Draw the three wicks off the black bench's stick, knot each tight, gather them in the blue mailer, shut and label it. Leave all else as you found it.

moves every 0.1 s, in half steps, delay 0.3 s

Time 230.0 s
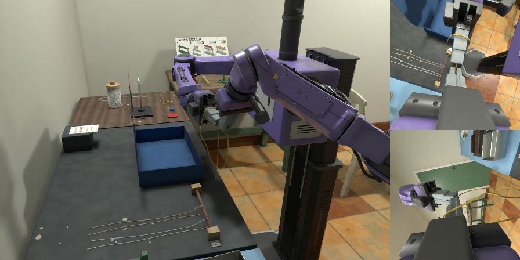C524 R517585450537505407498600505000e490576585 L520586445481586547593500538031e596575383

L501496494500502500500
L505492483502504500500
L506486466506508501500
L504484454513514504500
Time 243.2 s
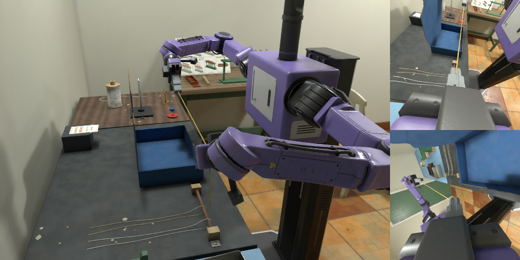C524 R485591539517557420488582556000e535562642 L507593419482550585598500520000e599579383

hold
hold
hold
hold
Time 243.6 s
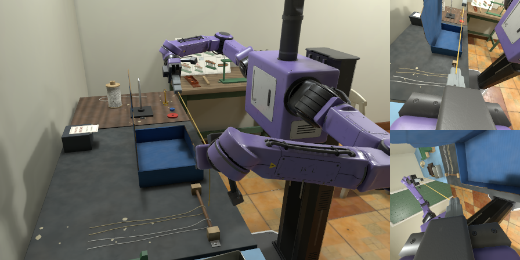C524 R485591539517557420488582556000e535562642 L507593419482550585598500520000e599579383

hold
hold
hold
hold
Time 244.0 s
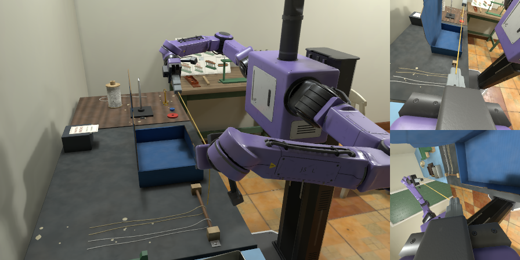C524 R485591539517557420488582556000e535562642 L507593419482550585598500520000e599579383

hold
hold
hold
hold
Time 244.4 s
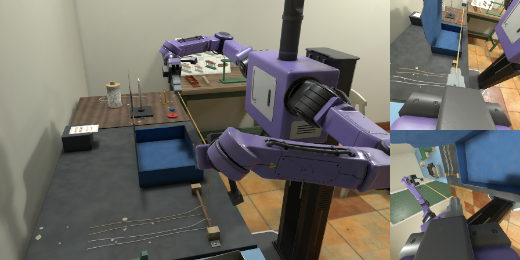C524 R485591539517557420488582556000e535562642 L507593419482550585598500520000e599579383

hold
hold
hold
hold
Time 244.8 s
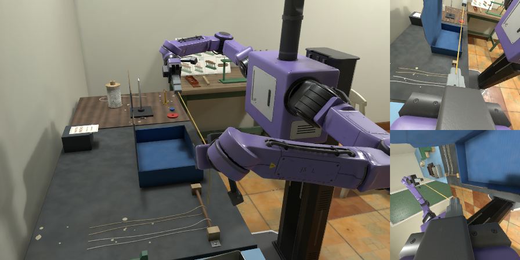C524 R485591539517557420488582556000e535562642 L507593419482550585598500520000e599579383

hold
hold
hold
hold
